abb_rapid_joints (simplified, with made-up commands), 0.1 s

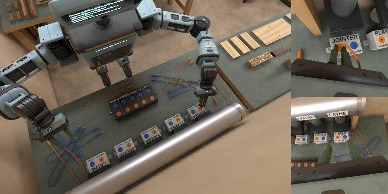R joints 122 74 -76 118 -101 76 -144, 528 -355 290, 61 10 -78, 16 -99 0, 46. L joints 100 65 -84 93 77 -46 8, 620 378 86, 56 -22 -80, -38 -92 -2, 11. Torso joints 422. Base. Camera 725 -94 935, -34 19 -92, 45 89 2
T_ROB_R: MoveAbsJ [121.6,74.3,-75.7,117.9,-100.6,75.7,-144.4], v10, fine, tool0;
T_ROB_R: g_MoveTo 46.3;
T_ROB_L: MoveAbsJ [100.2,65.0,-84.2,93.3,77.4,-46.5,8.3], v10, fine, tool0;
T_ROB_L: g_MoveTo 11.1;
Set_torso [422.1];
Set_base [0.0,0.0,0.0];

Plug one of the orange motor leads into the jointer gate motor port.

T_ROB_L: MoveAbsJ [99.9,64.7,-84.3,93.2,77.0,-46.2,8.7], v20, fine, tool0;
T_ROB_L: g_MoveTo 0.0;
